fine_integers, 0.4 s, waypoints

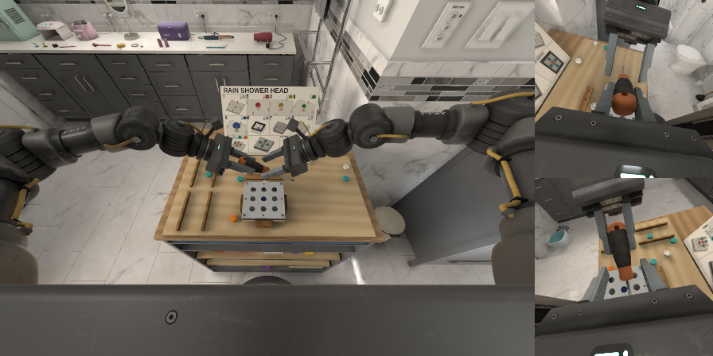R 469 4 229, 0 84 -55, 100 0 0, 56. L 469 52 236, -1 -86 -50, -100 1 0, 33. Base. Head 0 54. Camera 123 1 652, 58 0 -81, 0 -100 0
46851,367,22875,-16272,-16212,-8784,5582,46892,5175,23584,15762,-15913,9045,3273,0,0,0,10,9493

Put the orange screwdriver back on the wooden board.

46867,1573,22058,-16282,-16202,-8826,5582,46878,5155,23581,15731,-15877,9079,0,2,-1,-3,11,9491
